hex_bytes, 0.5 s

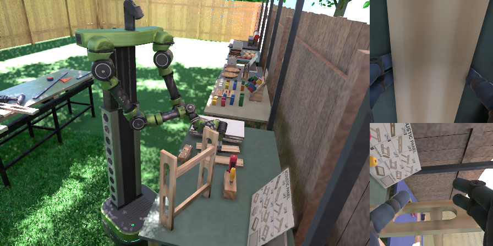R 209 732 1296, 62 0 -78, 1 -100 0, 54, tips 0 -36 145, 12 35 146, -12 35 146. L 328 1071 1670, 0 100 0, 7 0 100, 83, tips 0 49 146, 12 -51 147, -12 -51 147. Base. Camera 1867, 3 46 89, 100 -6 0

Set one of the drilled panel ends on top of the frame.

7F981980582C80089F9068008008008008008008008008007FA7FD70580080080077080083D8208007E180D8007E180D800800800
